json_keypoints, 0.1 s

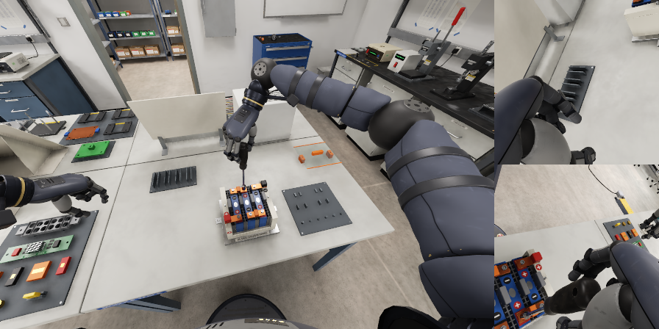R 514 -12 304, 0 0 -100, -71 70 0, 43, tips 15 18 124, 24 76 125, 6 76 125, -10 40 66, -21 39 60. L 390 400 243, 0 0 -100, -82 57 0, 19, tips 15 -23 125, 16 -70 125, 6 -43 74, -10 -40 66, -21 -39 59. Base. Camera 130 -5 675, 67 -4 -74, -5 -100 0
{"right": {"points": [514.1, -12.6, 423.5, 536.7, -34.3, 303.4, 491.6, 10.2, 303.6], "thumb": [14.7, 17.6, 124.1], "index": [23.9, 75.8, 125.0], "middle": [5.9, 76.1, 125.1], "ring": [-9.8, 40.1, 66.0], "little": [-21.4, 38.9, 59.6]}, "left": {"points": [389.6, 399.9, 362.6, 374.0, 411.1, 242.6, 405.7, 388.9, 242.6], "thumb": [15.3, -23.0, 124.6], "index": [15.5, -70.2, 125.4], "middle": [6.4, -43.2, 73.8], "ring": [-9.8, -39.9, 66.0], "little": [-21.0, -39.2, 59.4]}, "base": [0.0, 0.0, 0.000]}

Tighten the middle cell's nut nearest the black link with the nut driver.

{"right": {"points": [513.5, -11.2, 423.4, 541.8, -24.3, 303.3, 485.0, 2.9, 303.4], "thumb": [14.8, 17.6, 124.2], "ring": [-9.9, 40.0, 66.0], "little": [-21.2, 38.9, 59.6]}, "left": {"points": [389.3, 400.6, 362.7, 373.8, 411.7, 242.7, 405.4, 389.5, 242.7], "thumb": [15.7, -23.3, 124.6], "index": [15.4, -69.9, 125.4], "middle": [6.4, -43.7, 73.9], "ring": [-9.9, -39.8, 66.0], "little": [-20.7, -39.2, 59.4]}, "base": [0.1, 0.0, 0.000]}
